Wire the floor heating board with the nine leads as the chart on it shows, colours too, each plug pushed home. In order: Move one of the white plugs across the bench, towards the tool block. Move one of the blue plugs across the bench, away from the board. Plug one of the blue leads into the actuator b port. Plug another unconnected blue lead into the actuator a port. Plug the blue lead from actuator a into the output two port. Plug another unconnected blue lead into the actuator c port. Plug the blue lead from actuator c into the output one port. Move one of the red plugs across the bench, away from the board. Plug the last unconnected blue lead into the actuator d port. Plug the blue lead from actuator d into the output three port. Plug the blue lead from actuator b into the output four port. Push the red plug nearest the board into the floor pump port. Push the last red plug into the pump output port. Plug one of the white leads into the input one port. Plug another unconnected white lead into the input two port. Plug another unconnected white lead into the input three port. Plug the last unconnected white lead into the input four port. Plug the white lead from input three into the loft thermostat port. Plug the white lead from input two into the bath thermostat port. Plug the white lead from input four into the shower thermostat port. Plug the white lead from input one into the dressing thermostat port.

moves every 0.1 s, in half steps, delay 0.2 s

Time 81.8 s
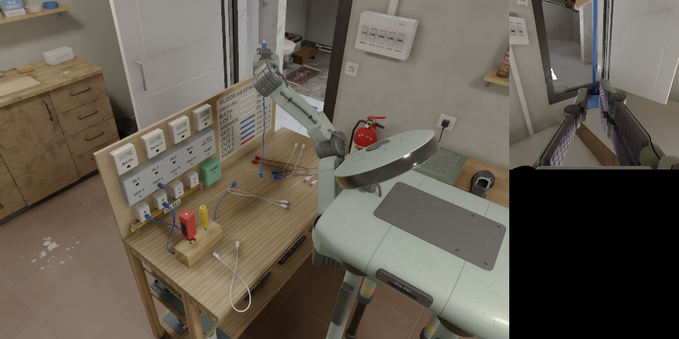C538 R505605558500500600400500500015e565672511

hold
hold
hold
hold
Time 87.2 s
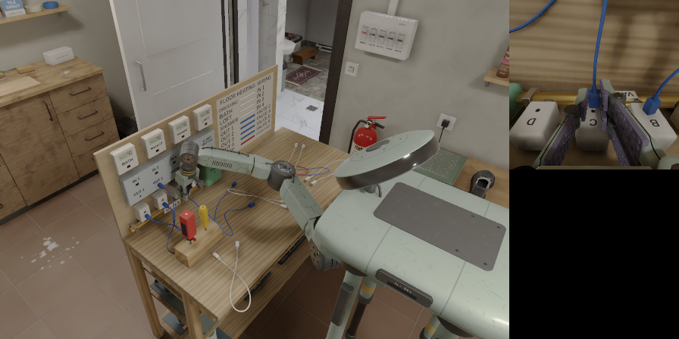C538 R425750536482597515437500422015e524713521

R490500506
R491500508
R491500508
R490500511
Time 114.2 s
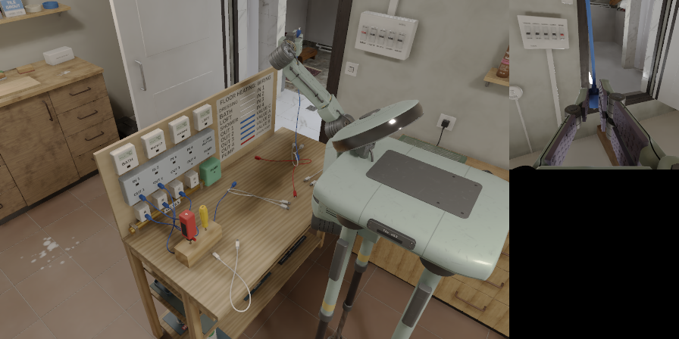C538 R542609618534501594406499534013e582677549

R499494503
hold
hold
hold
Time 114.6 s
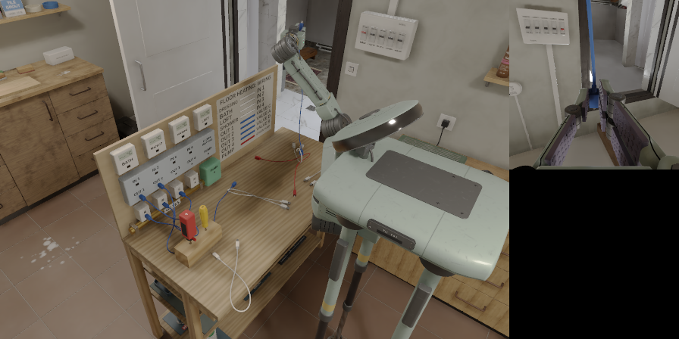C538 R543605620534500594406500534013e578676550

hold
hold
hold
hold
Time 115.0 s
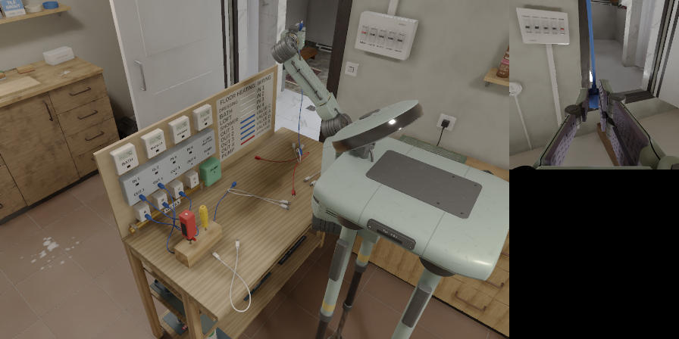C538 R543605620534500594406500534013e578676550

hold
hold
hold
hold
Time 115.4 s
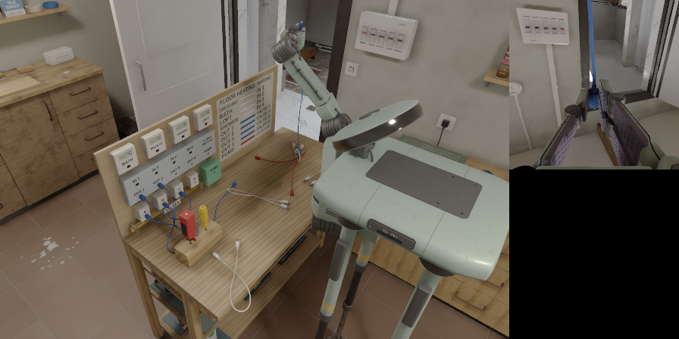C538 R543605620534500594406500534013e578676549

hold
hold
R476508486500494500500
R452518473500488500500
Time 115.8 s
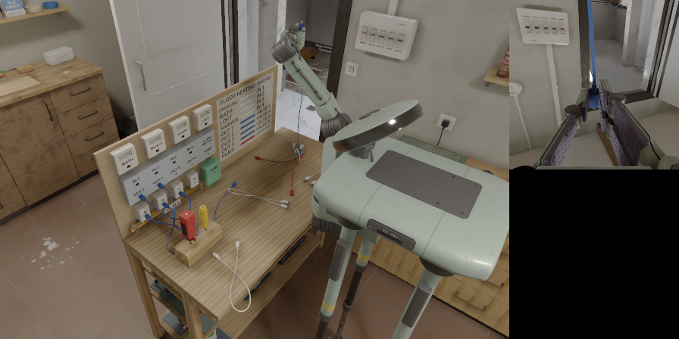C538 R543605620534500594406500534013e578676549

R429532458500482500500
R416544447500476500500e489524518
R409550440498470501500e489530518
R410550437498464501500e486534520
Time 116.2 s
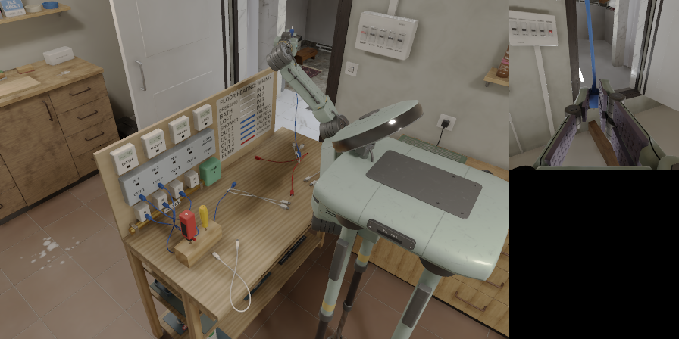C538 R531611612523499597403500523013e577679552

R408550433497460499500e483540522
R410550430497458499500e480540521
R413550426498456501500e477544520
R417548426497456499500e472542519
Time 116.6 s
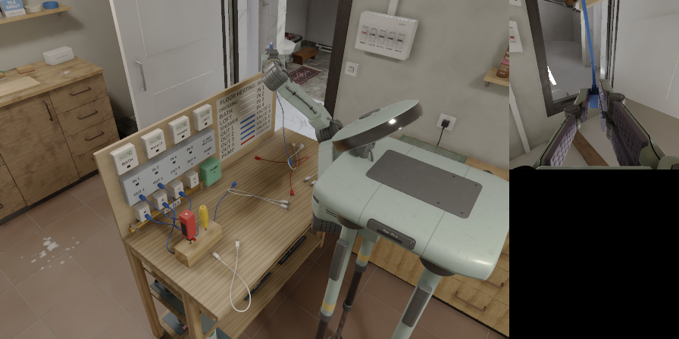C538 R509623596492500600400500492013e573689557

R417548421491454496500e462536515
R419548417485454495500e472516507
R425548414482456492500e504486495
R429550410480458489500e525466488
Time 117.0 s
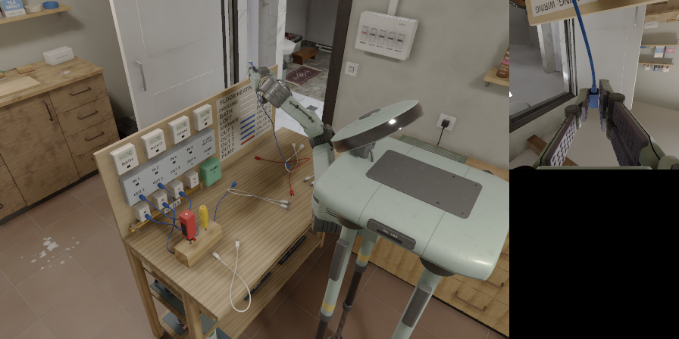C538 R494633580463504593407500463013e567695560

R435552408478460485500e499476491
R436556406477462484500e483482494
R441558407477466481500e480480493
R449562405476470479500e466482494
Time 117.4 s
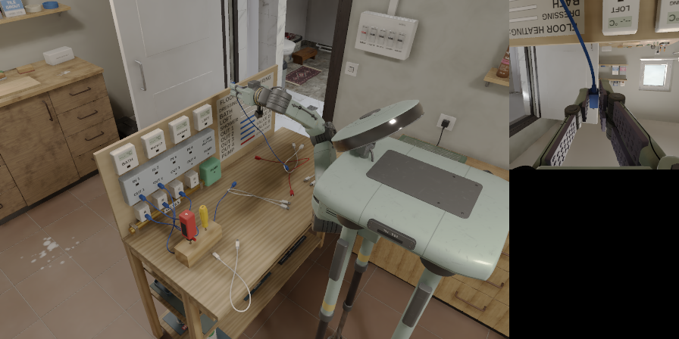C538 R477646558436524573424500434013e567690558

R456570405477478476500e471468487
R464578414478490474500e476460482
R472590424476496475500e465476488
R477602437476498475500e457498497
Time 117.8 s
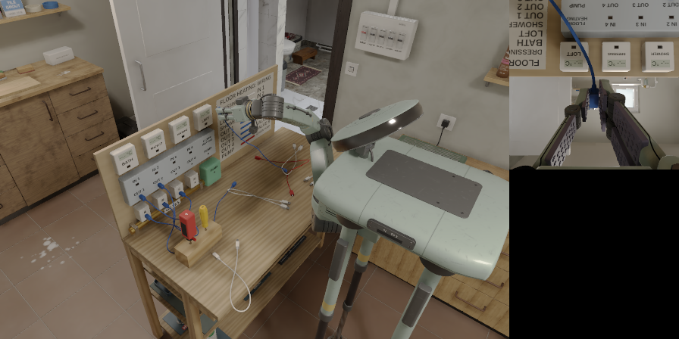C538 R468659540432543559435501424013e563686557

R483612459478498474500e470508501
R484616477477500472500e495506503
R485618495478500474500e496520509
R484618509476500475500e487542517
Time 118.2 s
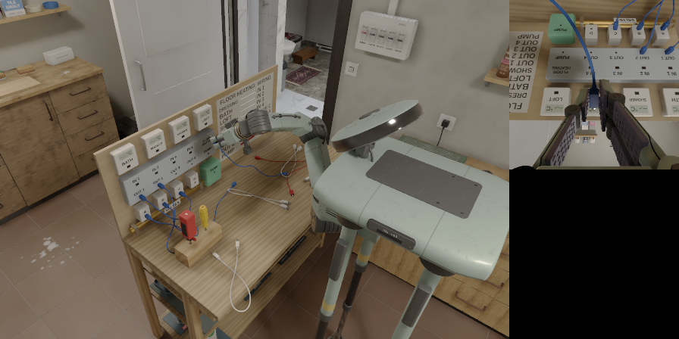C538 R463685528444567548436501423013e556684555

R482620520476498475500e483558522
R477614527480498477500e483556519
R474612534482500478500e494530510
R471608538482500478500e496518505
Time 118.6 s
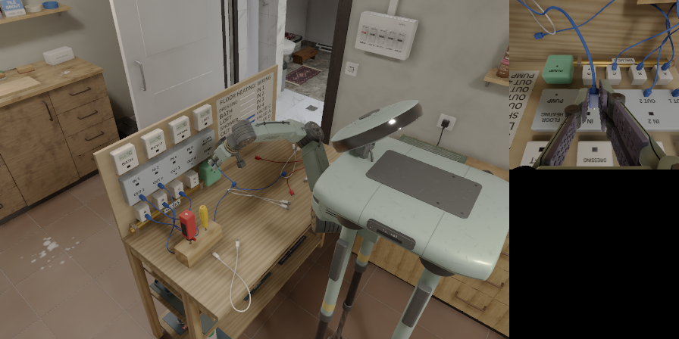C538 R459711532458584535436500423013e552695559

R468606544483500480500e483534507
R461602548484500484500e473548509
R456592551486500485500
R452584553489500485500
